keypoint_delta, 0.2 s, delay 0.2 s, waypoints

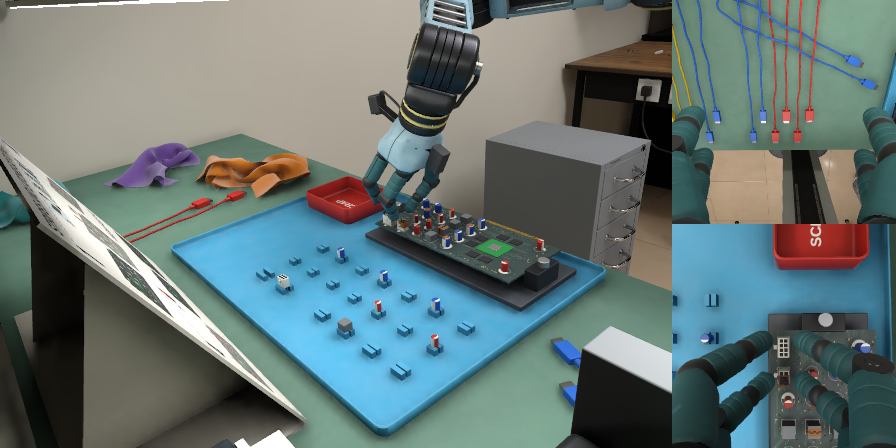R 55 303 693, -25 91 34, 79 -1 61, 15, tips 19 -15 131, 19 15 131, -19 15 131, -19 -15 131. L 303 114 265, 0 100 0, -59 0 81, 112, tips 19 66 131, 19 -66 131, -19 -66 131, -19 66 131. Base. Camera 381, -4 43 90, 100 9 0

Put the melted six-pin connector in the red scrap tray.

R499513499497500498505500503t500500500i500500500m500500500r500500500 L500500499501500501501500501 B500500500
